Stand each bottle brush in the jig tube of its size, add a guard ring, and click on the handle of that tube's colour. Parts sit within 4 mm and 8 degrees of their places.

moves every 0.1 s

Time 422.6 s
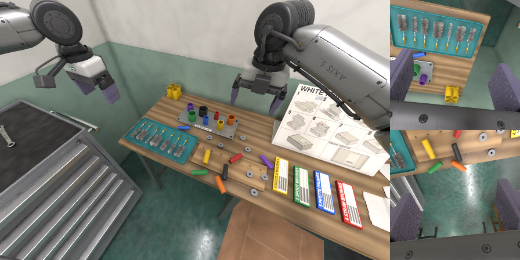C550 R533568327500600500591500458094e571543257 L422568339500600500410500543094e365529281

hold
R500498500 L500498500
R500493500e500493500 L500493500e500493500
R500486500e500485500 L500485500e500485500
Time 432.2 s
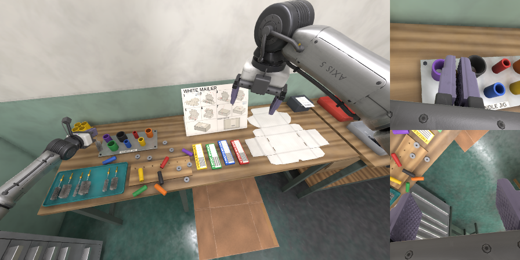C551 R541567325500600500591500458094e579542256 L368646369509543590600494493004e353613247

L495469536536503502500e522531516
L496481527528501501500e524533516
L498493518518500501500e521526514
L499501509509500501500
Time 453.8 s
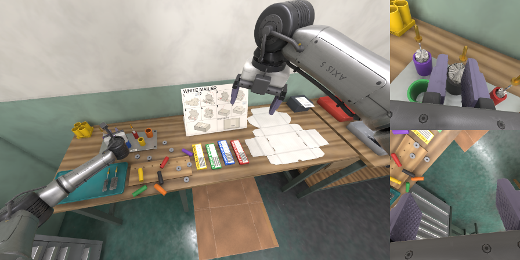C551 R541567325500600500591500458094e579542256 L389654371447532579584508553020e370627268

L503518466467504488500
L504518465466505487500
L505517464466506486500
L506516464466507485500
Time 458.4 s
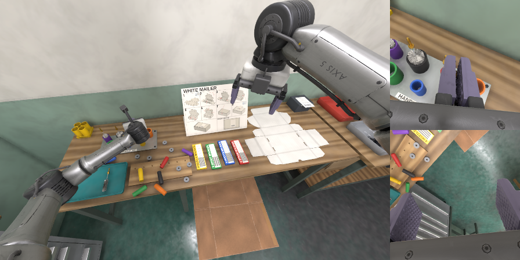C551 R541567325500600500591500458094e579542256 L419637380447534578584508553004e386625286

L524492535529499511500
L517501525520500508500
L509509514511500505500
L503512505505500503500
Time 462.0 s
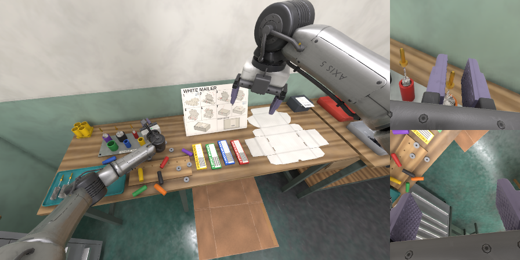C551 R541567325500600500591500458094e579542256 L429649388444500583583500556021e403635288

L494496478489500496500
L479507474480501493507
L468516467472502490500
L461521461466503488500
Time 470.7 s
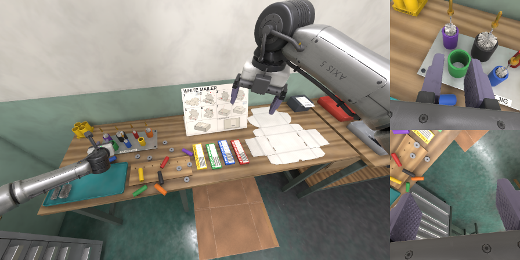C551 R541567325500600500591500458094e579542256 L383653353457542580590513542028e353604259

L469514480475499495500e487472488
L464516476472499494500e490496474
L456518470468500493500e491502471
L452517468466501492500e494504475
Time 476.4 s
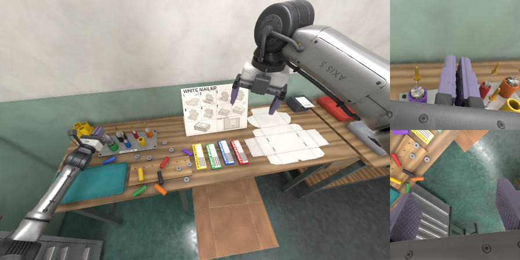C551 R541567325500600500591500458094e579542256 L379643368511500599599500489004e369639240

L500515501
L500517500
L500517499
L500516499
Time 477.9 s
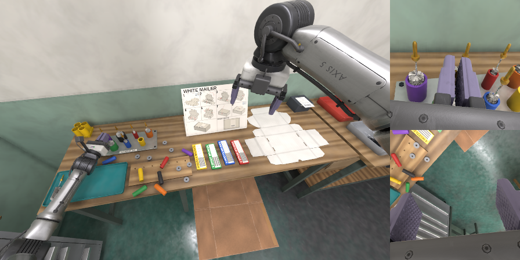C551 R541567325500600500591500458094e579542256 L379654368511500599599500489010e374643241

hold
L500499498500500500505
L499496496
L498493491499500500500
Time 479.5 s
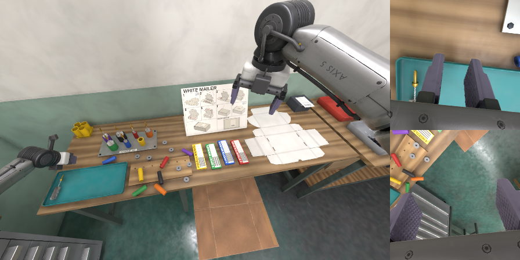C551 R541567325500600500591500458094e579542256 L343665335489591541599507512028e346599239

L467511471469493503500e504498523
L475508478477494502500e503495520
L485504487487496501500
L492502494493498501500
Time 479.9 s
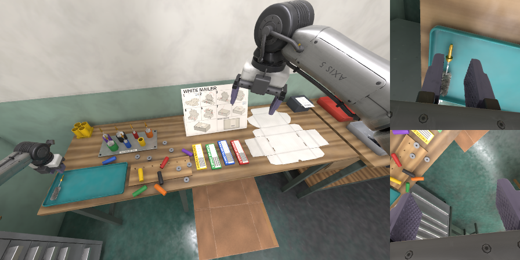C551 R541567325500600500591500458094e579542256 L331669324484599501597516516028e347598247

L497501498
hold
hold
L500502500
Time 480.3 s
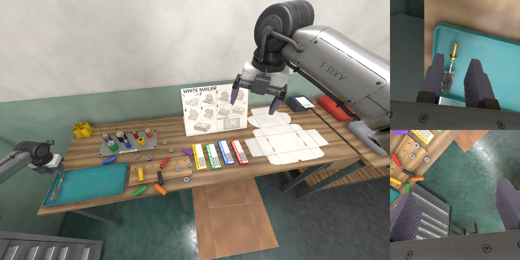C551 R541567325500600500591500458094e579542256 L329670323483598497597517516028e347597248

L499505500
L498511500
L497516499
L497519499
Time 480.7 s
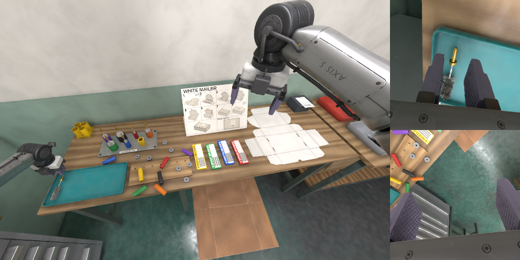C551 R541567325500600500591500458094e579542256 L329673323483598497597517517028e348598249

L497520499
L497520500
L497518500500500500477
L498512500
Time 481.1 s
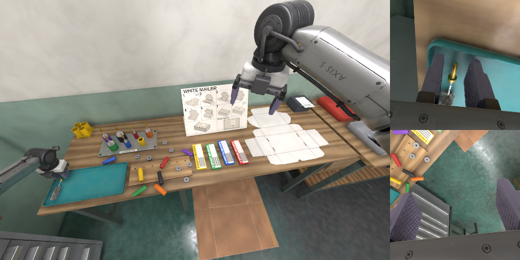C551 R541567325500600500591500458094e579542256 L327683323483598497597517516028e350601252

L499507500500500500472
hold
hold
hold
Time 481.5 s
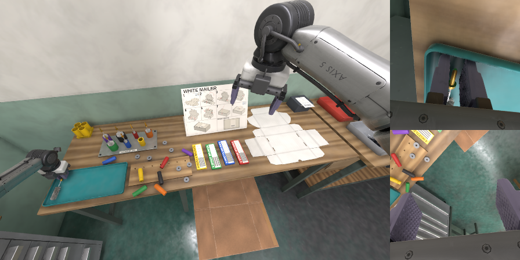C551 R541567325500600500591500458094e579542256 L327685323483598497597517516016e350603252

hold
hold
L500499500
L500495500
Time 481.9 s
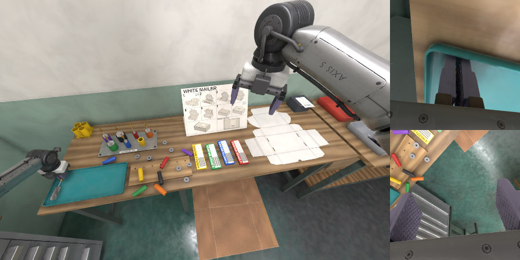C551 R541567325500600500591500458094e579542256 L327684323483598497597517516004e350603252

L501489500
L505479503502502499500
L512471508506503497500
L528472516512506493500
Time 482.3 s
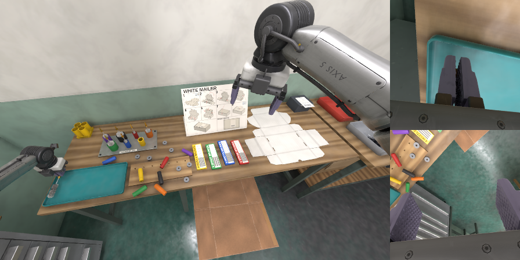C551 R541567325500600500591500458094e579542256 L330676324485599502598515515004e348599249

L543476524518510490500
L553478530523512489500e500513482
L557478533525512489500e500507488
L557477534527512489500e499500495
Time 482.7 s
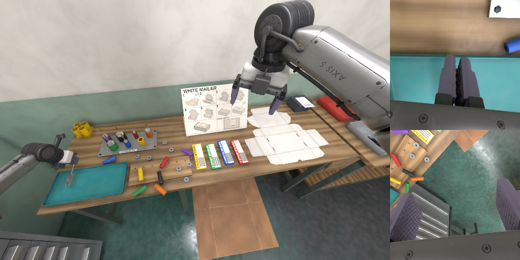C551 R541567325500600500591500458094e579542256 L348667335500596529600499502004e347602242

L558477534527513489500e499497500
L558476533527512490500e500499504
L559476533528511491500e503505508
L559475533529511492500e505507513
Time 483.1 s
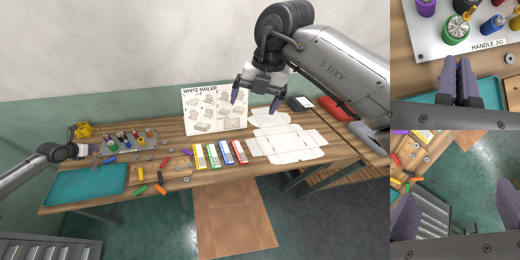C551 R541567325500600500591500458094e579542256 L376655351524571566597488479004e348602243

L558475532529510492500e506503521
L556475531529509493500e510512521
L554475529529508493500e517531518
L555475528529507493500e526547517
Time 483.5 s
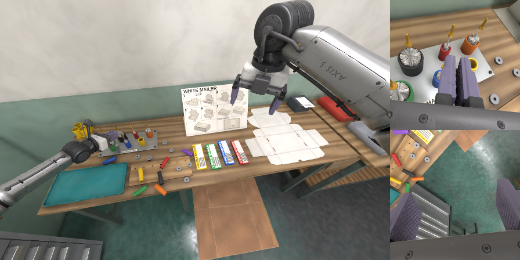C551 R541567325500600500591500458094e579542256 L398645363538540584592490463004e352610251

L554477527528506494500e534552518
L544485522522505496500
L530495515515503497500
L515502507508501498500
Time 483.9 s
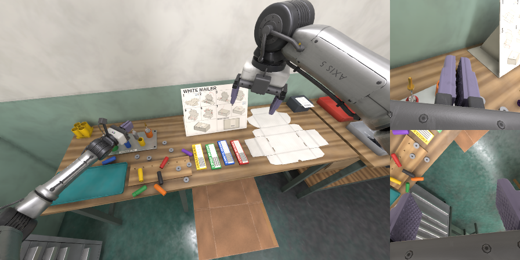C551 R541567326500600500591500458094e579542256 L419637374547502588588499453004e366628258

L505505502
L500504500
hold
hold
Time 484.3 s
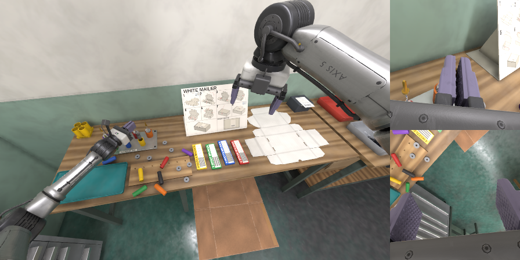C551 R541567325500600500591500458094e579542256 L420638374547500588588500453004e368630258

L500503500
L500506500
L500508500501500500500
L500510500
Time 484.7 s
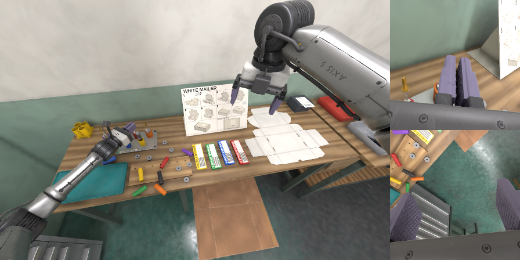C551 R541567325500600500591500458094e579542256 L420640374547500588588500453004e369631258

L501513500
L501515500
L500516501
L499517501
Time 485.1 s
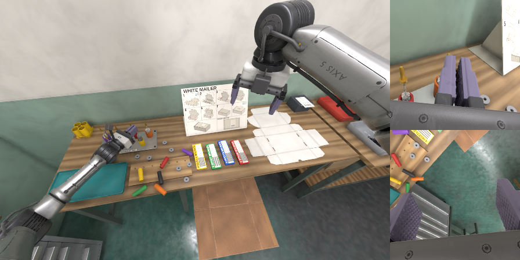C551 R541567325500600500591500458094e579542256 L421646374547499588588500453004e371634258

L500516500
L501514499
L500511500
L500507500
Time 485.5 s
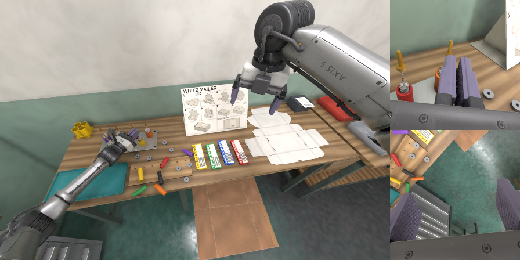C551 R541567325500600500591500458094e579542256 L421653374547499588588500453004e373636258

hold
hold
L500500500500500500511
hold
hold
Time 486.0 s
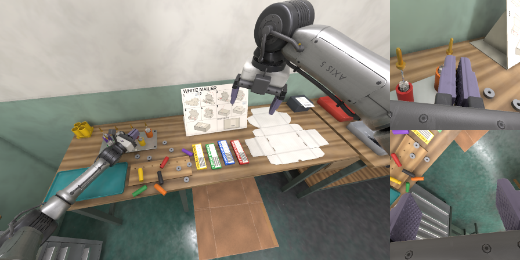C551 R541567325500600500591500458094e579542256 L421654374547499588588500453008e373636258

hold
hold
hold
L499500500500500500505
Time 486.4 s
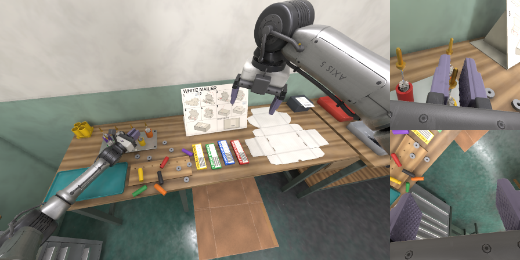C551 R541567325500600500591500458094e579542256 L421654374547499588588500453020e373636258

L498497497
L497493494499500500500
L495491490496500499500
L494492488492500498500
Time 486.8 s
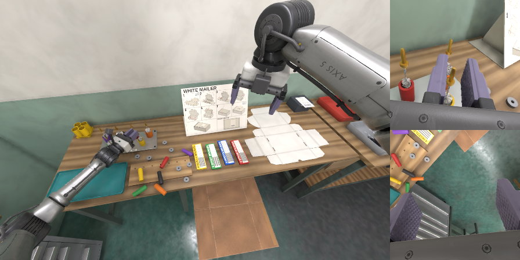C551 R541567325500600500591500458094e579542256 L419651371547503588588497453020e370635255

L496501488482499496500
L499510490472497493522
L501515491467494492500
L501517491464492492500
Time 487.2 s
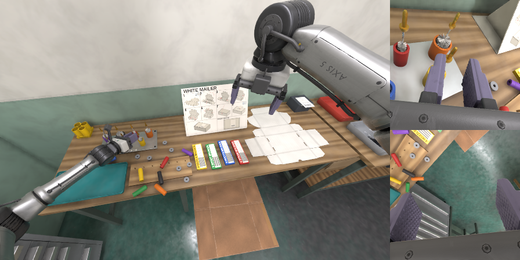C551 R541567325500600500591500458094e579542256 L419655366543535583589470466029e362623257

L500518489463489492500
L499517489464486493500e497481517
L500517488465484495500e504493516
L501517487465482497500e509500517
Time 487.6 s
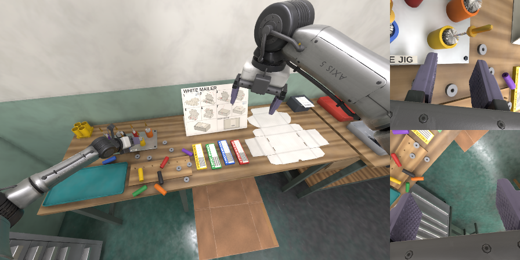C551 R541567325500600500591500458094e579542256 L418662362534568565588453503042e360614264

L499516487466480499500
L499515487468478501500
L499515487469476503500
L499515487470476505500
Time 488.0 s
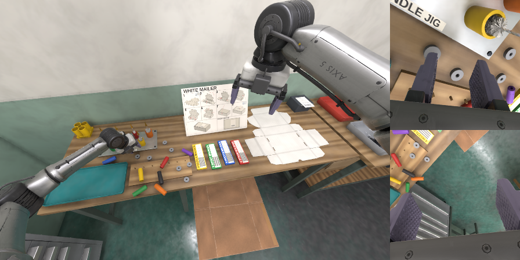C551 R541567325500600500591500458094e579542256 L418669356517593533578467552042e367617272

L499513488473477507500
L499510489477479509500
L499507492485485507500
L499504495492492504500
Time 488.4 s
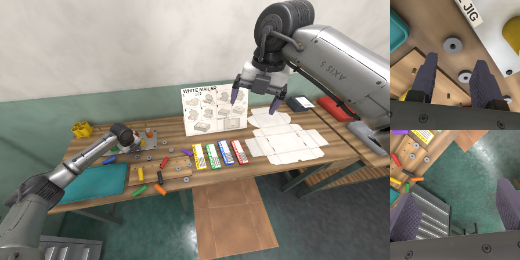C551 R541567325500600500591500458094e579542256 L418674351501600502559498581042e376622280

hold
hold
hold
L500503500
L501507500
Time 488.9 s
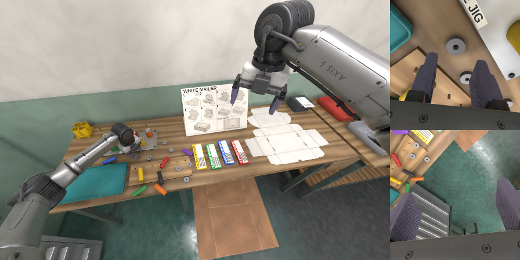C551 R541567325500600500591500458094e579542256 L417674351500600500558500582042e377622280

L501513499
L501519500
L500522500
L500520500
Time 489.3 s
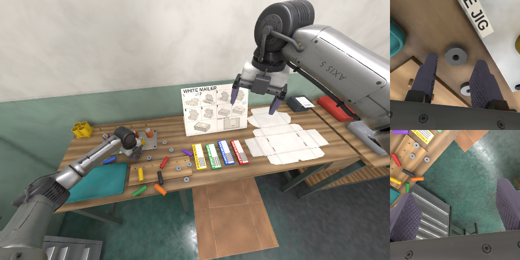C551 R541567325500600500591500458094e579542256 L418682351500600500558500582042e379625280

L500515500
L500509500500500500463
hold
L500501500
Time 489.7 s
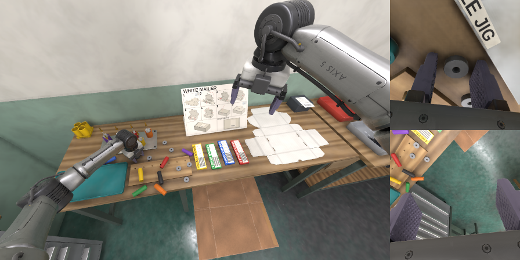C551 R541567325500600500591500458094e579542256 L418686351500600500558500582042e380627280

hold
hold
hold
L500499500500500500490
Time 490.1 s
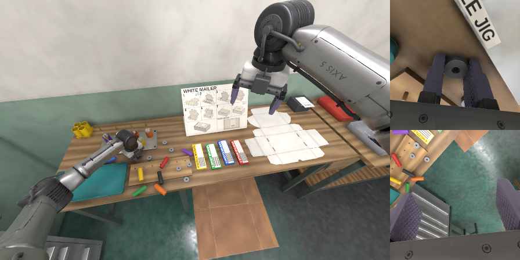C551 R541567325500600500591500458094e579542256 L418686351500600500558500582026e380627280

L500499500500500500490
L500499500500499500490
L500495500
L499488500
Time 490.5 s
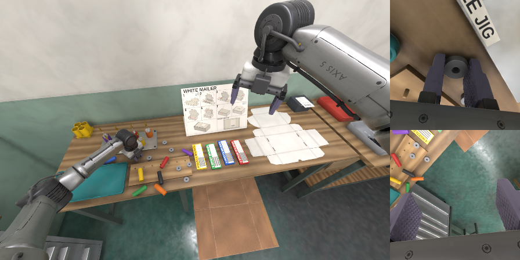C551 R541567325500600500591500458094e579542256 L418685351500600500557500582026e380627280

L497476499500501500500
L492465497500503500500
L482461493500505500500
L472462491499508500500e473473491
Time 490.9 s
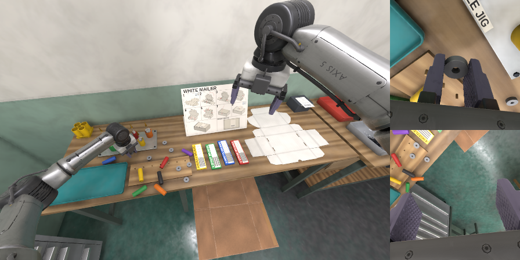C551 R541567325500600500591500458094e579542256 L412670349500600501562500579026e373619279

L465464493499510500500e473470490
L462466499500510500500
L459469508500510500500
L458473518499511500500
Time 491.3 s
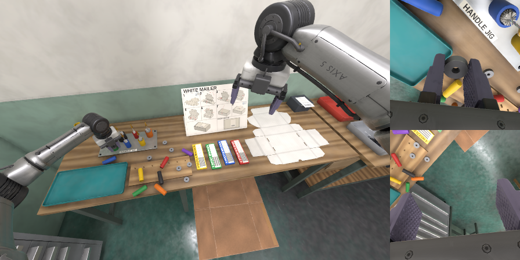C551 R541567325500600500591500458094e579542256 L395655350500600500574500568026e362605275

L456477530500511500500
L456481538500510500500
L459485541500509501500
L463490541501508501500
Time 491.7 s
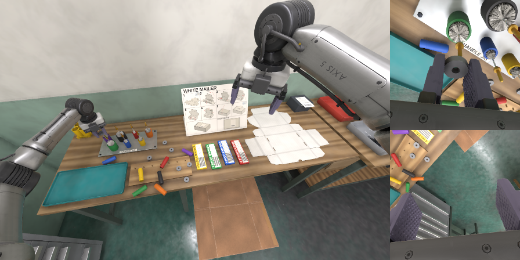C551 R541567325500600500591500458094e579542256 L378648364501600499582500557026e368603283

L469495538501507501500
L476503531500505501500
L485508521500503501500
L493509510
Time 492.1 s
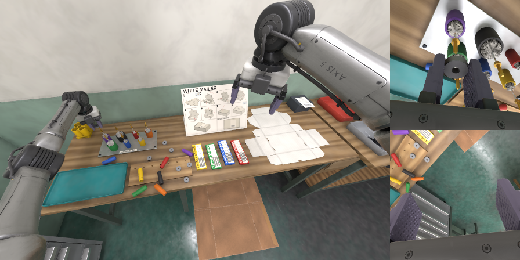C551 R541567326500600500591500458094e579542256 L367648377501600499586499551026e381601297

L498507503
hold
hold
L501500500500501500500
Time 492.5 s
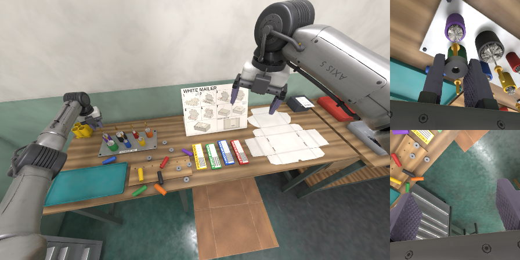C551 R541567326500600500591500458094e579542256 L366649378500600500586500550026e382601298

L500501500
hold
hold
hold
L500503500
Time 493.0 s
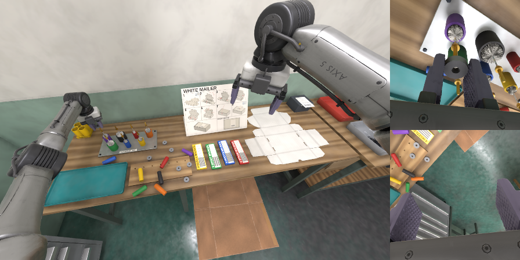C551 R541567325500600500591500458094e579542256 L366650378500600500587500550026e382601298

L499506500
L499508500
L500508501
L500509501
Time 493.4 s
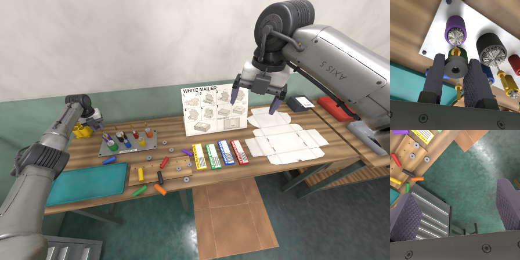C551 R541567325500600500591500458094e579542256 L366653378500600500587500550026e384602299

L500510500
L500510499
L500509500
L500507501
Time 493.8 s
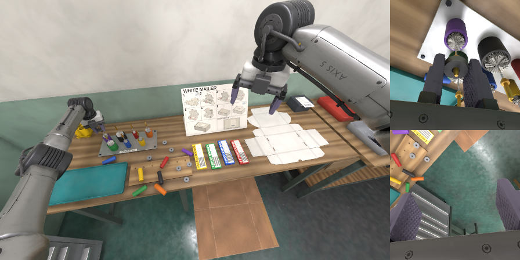C551 R541567325500600500591500458094e579542256 L366657378500600500587500550026e385603299

L500505500
hold
hold
hold
